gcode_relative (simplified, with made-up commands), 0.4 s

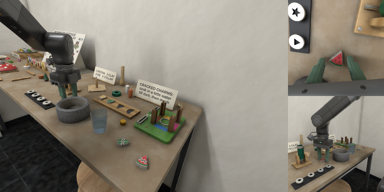R 465 230 824, 0 0 -100, 97 24 0, 46. Base. Camera 192 -328 1114, 77 48 -43, 56 -82 9

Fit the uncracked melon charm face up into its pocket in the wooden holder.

G91 G1 X-0.3 Y-0.7 Z-4.3 A0.1 B-0.2 C0.0 S46.1
